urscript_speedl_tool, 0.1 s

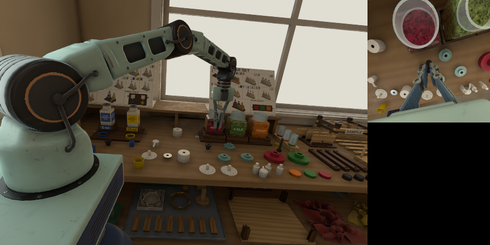R 193 300 832, 0 100 0, 100 0 2, 8. Base. Camera 1289, 3 35 94, 100 -8 0

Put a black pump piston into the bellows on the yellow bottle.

speedl(in_tool([0.060, -0.250, -0.094, 0.00, 0.00, 0.00]), a=5)
rq_move(255)
set_base([0.000, 0.000, 0.00])
